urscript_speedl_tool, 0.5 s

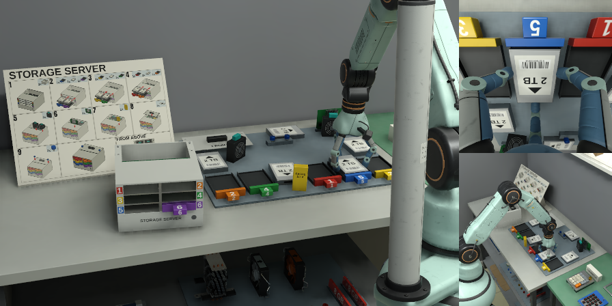R 336 732 1516, -1 100 -1, -97 -1 23, 76, tips 0 -48 146, 39 23 146, -39 23 146. Base. Camera 763, 1 43 90, 100 -2 0

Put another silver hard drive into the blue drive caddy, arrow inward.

speedl(in_tool([0.000, 0.000, 0.005, 0.00, 0.00, -0.01]), a=5)
rq_move(114)
set_thumb([0.000, -0.037, 0.005])
set_index([0.043, 0.029, 0.010])
set_middle([-0.042, 0.025, 0.009])
set_base([0.000, 0.000, 0.000])
